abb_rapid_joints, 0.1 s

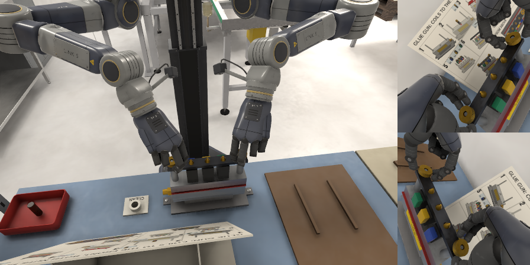R joints 40 97 -98 97 78 -48 29, 530 -86 1031, 0 -1 -100, 82 57 -1, 30, tips 15 24 124, 24 69 125, 6 69 125, -10 40 63, -22 40 58. L joints 40 90 -92 99 67 -58 38, 531 86 1030, 0 0 -100, -89 46 0, 30, tips 15 -24 124, 24 -70 126, 6 -70 126, -10 -40 65, -22 -40 58. Torso joints 629. Base. Camera 920 -44 1483, -72 5 -69, 11 99 -4
T_ROB_R: MoveAbsJ [40.5,96.8,-98.0,97.4,78.3,-47.8,28.9], vmax, fine, tool0;
T_ROB_R: g_MoveTo 29.8;
T_ROB_R: Set_thumb [14.7,24.3,123.9];
T_ROB_R: Set_index [24.2,69.1,125.0];
T_ROB_R: Set_middle [6.3,69.2,124.9];
T_ROB_R: Set_ring [-9.6,40.5,62.9];
T_ROB_R: Set_little [-21.7,39.7,58.0];
T_ROB_L: MoveAbsJ [39.9,89.5,-91.7,98.9,67.3,-57.8,38.0], vmax, fine, tool0;
T_ROB_L: g_MoveTo 30.3;
T_ROB_L: Set_thumb [14.8,-24.3,124.3];
T_ROB_L: Set_index [23.6,-69.5,125.8];
T_ROB_L: Set_middle [6.0,-69.6,125.5];
T_ROB_L: Set_ring [-9.8,-40.3,65.3];
T_ROB_L: Set_little [-21.7,-39.6,58.4];
Set_torso [628.6];
Set_base [0.0,0.0,0.0];

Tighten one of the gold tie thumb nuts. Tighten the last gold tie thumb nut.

T_ROB_R: MoveAbsJ [41.9,91.8,-93.7,91.1,94.1,-49.3,-4.2], vmax, fine, tool0;
T_ROB_R: g_MoveTo 29.7;
T_ROB_R: Set_thumb [14.3,24.0,123.9];
T_ROB_R: Set_index [23.3,69.0,125.0];
T_ROB_R: Set_middle [6.1,69.0,125.0];
T_ROB_R: Set_ring [-9.6,40.5,64.9];
T_ROB_R: Set_little [-21.3,39.4,58.9];
T_ROB_L: MoveAbsJ [35.3,90.2,-92.2,100.8,57.5,-68.3,62.2], vmax, fine, tool0;
T_ROB_L: g_MoveTo 29.9;
T_ROB_L: Set_thumb [15.1,-23.9,124.4];
T_ROB_L: Set_index [23.5,-69.5,125.8];
T_ROB_L: Set_ring [-9.8,-40.3,65.8];
T_ROB_L: Set_little [-20.7,-39.7,59.1];
Set_base [0.0,0.1,0.0];
